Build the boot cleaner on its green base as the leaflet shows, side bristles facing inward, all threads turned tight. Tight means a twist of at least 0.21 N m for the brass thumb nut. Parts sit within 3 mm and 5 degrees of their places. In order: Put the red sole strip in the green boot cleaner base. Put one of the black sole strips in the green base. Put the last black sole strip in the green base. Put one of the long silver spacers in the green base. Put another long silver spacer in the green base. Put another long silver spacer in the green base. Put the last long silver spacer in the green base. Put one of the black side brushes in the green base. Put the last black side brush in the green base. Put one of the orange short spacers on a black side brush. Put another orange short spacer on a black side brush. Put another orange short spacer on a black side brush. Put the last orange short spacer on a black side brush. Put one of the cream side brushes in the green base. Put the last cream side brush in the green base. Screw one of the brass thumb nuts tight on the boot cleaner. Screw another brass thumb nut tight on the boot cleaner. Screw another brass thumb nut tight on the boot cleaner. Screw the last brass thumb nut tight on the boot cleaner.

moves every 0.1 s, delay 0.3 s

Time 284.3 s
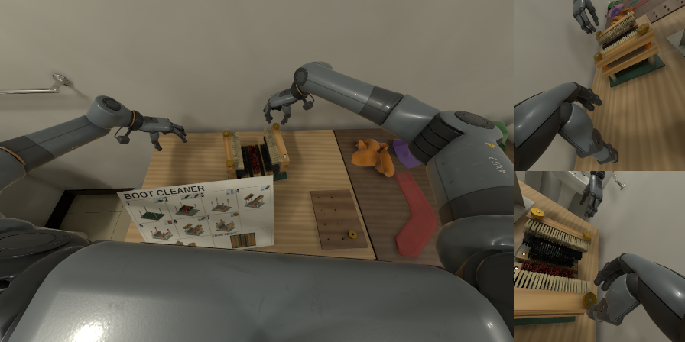C561 R522627380501600501405500530036t517520623i526573625m506573625r487540567e590563300 L417638361502600501415503448082t517502624i528404625m506404625r487459566e381562270 E504560

R500513500e497502501
R500514500500501501500
R500512500
R501510500
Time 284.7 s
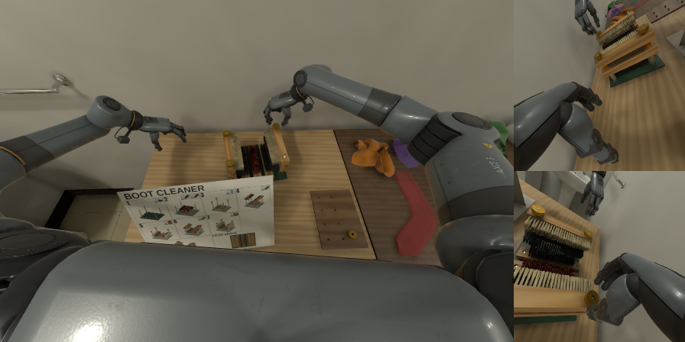C561 R522630380501600500405501530038t517520623i526574625m506574625r487540567e590564301 L417638361502600501415503448082t517502624i528404625m506404625r487459566e381562270 E504560

R500505500
hold
hold
hold
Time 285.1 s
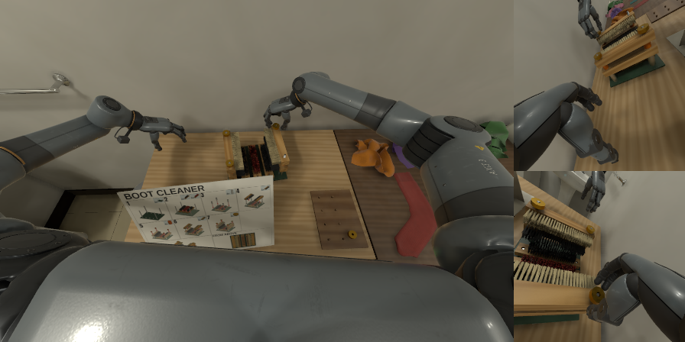C561 R522635380500600500405500531038t517520623i526574625m506574625r487540567e589566300 L417638361502600501415503448082t517502624i528404625m506404625r487459566e381562270 E504560

R497500502499500499500t500501500i500499500m500499500
R493500503
R488500497
R484500490500499500500
R480499492500498500500
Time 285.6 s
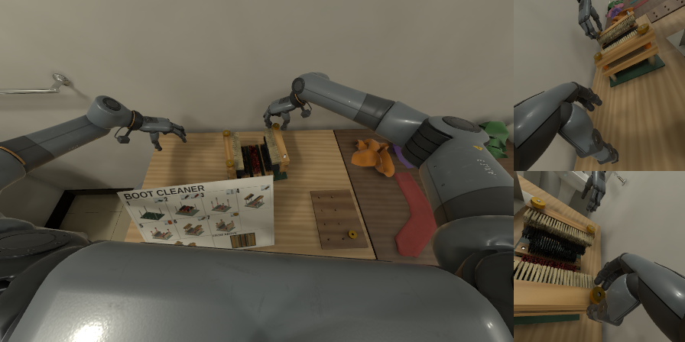C561 R522635380500600500405500531038t517520623i526574625m506574625r487540567e588566301 L417638361502600501415503448082t517502624i528404625m506404625r487459566e381562270 E504560

R477499500t502506500
R479499513501499500500t501508500
R485500522501498500500t499510499 L498501501
R501500525t496508499
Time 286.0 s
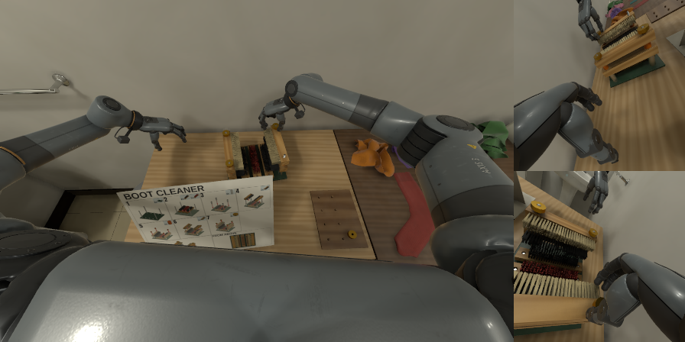C561 R516635378501600499405501530042t516515624i526573625m506573625r487540567e586566302 L417638361502600501415503448082t517502624i528404625m506404625r487459566e381562270 E504560

R516501520500498500500t495503499
R523500507t498499500
R523499495t499496500
R518499485500499500500t500494501e526498493 L502499499
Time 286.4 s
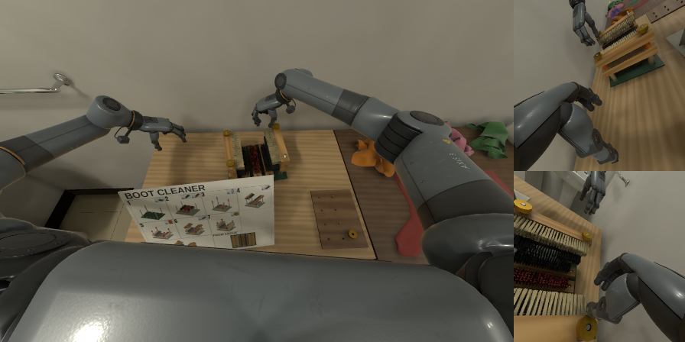C561 R511635385501600500404501528033t518523623i526573625m506573625r487540567e576567305 L417638361503600501415503448082t517502624i528404625m506404625r487459566e382562270 E504560

R511500480500498500500t502493501e527497491
R499501479t504495501
R488500481500498500500t504498501 L499499499
R480500488t503500500
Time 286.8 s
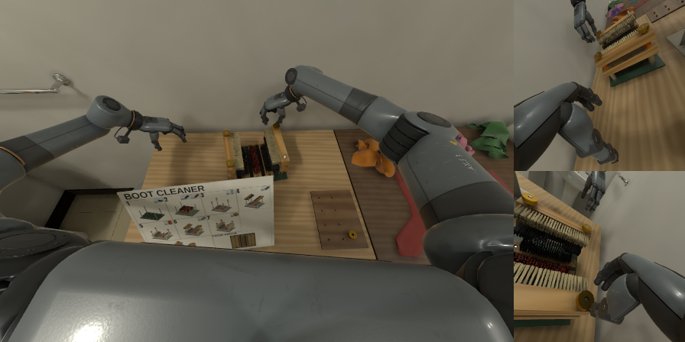C561 R519635385501600500404501526033t514524623i526573625m506573625r487540567e580567304 L417638361502600501415503448082t517502624i528404625m506404625r487459566e381562270 E504560

R477500498
R479500510499499500500t501504500
R484499519500498501500t499507499 L499501500
R497499524t496508499
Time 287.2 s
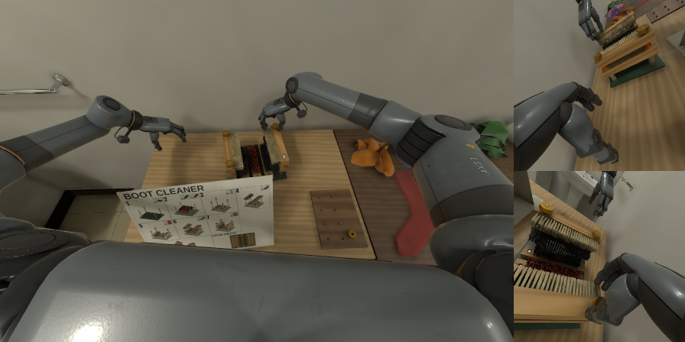C561 R516635378501600500403501524041t518516624i526573625m506573625r487540567e585567302 L417638362502600501415503448082t517502624i528404625m506404625r487459566e381562270 E504560

R513501522500498500500
R523501511t495501500 L502500501
R525500500t496498500
R523500489501499500500t497495501
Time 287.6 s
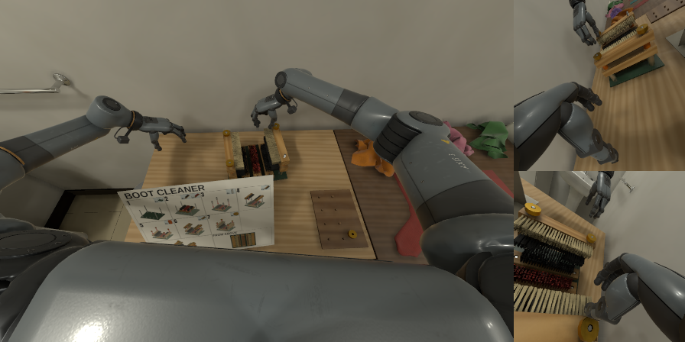C561 R510635384500600500403500522034t521522623i526573625m506573625r487540567e575567306 L417638361503600501415503448082t517502624i528404625m506404625r487459566e381562270 E504560

R516501482500498500500t500492501e528498491 L502498500
R504501478t503492501
R492500479500499500500t505495501
R483500485500498500500t505498501 L498500498
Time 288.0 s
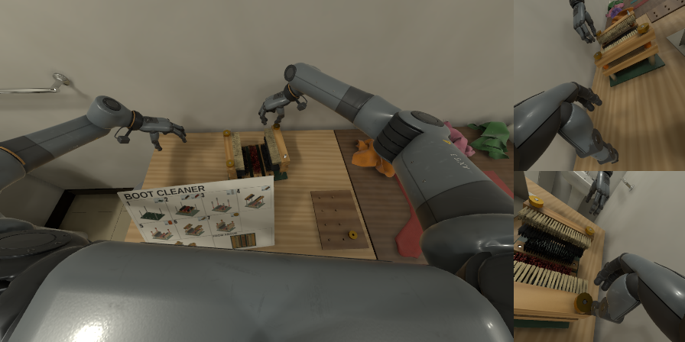C561 R519635385501600500402500520030t513527622i526573625m506573625r487540567e578567304 L417638361503600501415503448082t517502624i528404625m506404625r487459566e381562270 E504560

R478500494t505502500
R476500506500499500500t503505500 L498501499
R477499514500498500500t505512499 L498501500
R486498520t503521499
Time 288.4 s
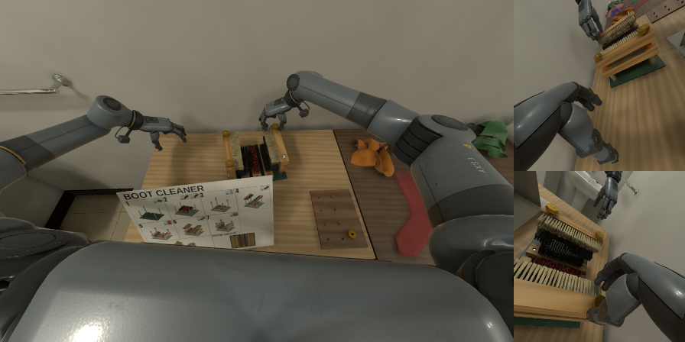C561 R517635378501600500402501518042t515514624i526573625m506573625r487540567e584567302 L417638361502600501415503448082t517502624i528404625m506404625r487459566e381562270 E504560

R497498524501498501500t499528499
R508498519501498501500t494532498 L497502502
R514499508501497501500t493531497
R516499498t491530496
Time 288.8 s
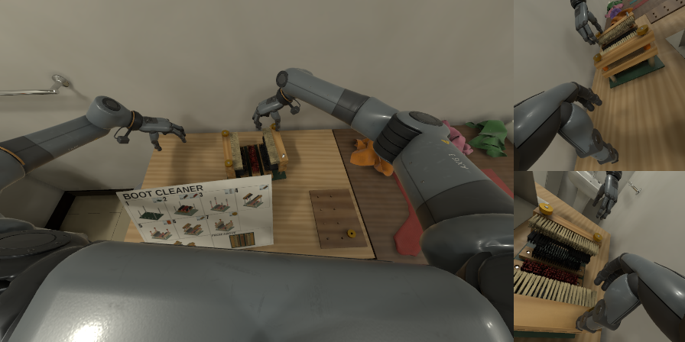C561 R511636382502600499401502517057t527499623i526573625m506573625r487540567e574567306 L416637362502600501415503448082t517502624i528404625m506404625r487459566e380562271 E504560

R513498490t490526496 L501501501
R505499485500498500500t492521495e523497493 L501501502
R494499483t492514496
R484498485500498500500t495508497
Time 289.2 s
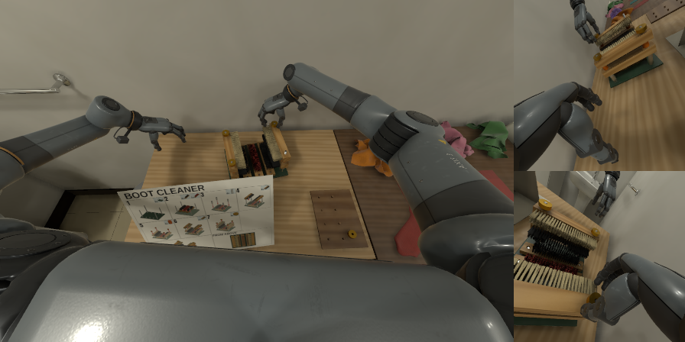C561 R518636384501600500401501514037t525520624i526573625m506573625r487540567e575568305 L416638361502600501415503448082t517502624i528404625m506404625r487459566e381561270 E504560

R480499491t496503499 L500500499
R480500502500498500500t500493502 L501500500
R482500512t503485504
R492500520t504485503
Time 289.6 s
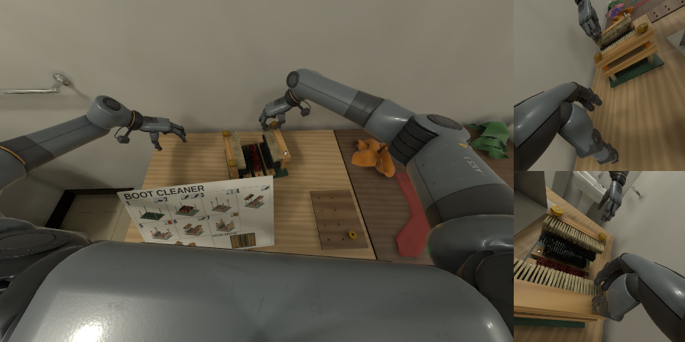C561 R517635378501600500401501512019t514537620i526573625m506573625r487540567e583567303 L417638361502600501415503448082t517502624i528404625m506404625r487459566e381562270 E504560

R503500522500499500500t503489502
R515500515500498500500
R525500507t496491501
R529502499501499500500t494486502
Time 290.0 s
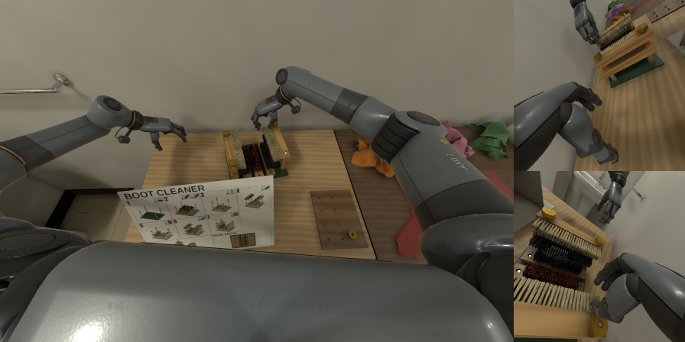C561 R510635381501600500401501511030t517527623i526573625m506573625r487540567e573567306 L417638361502600501415503448082t517502624i528404625m506404625r487459566e381562270 E504560

R529503492t493479503 L504499501
R524504485500499499500t493471505e531500492
R519504483t493464506 L504499501
R520503493500499499500t492460505
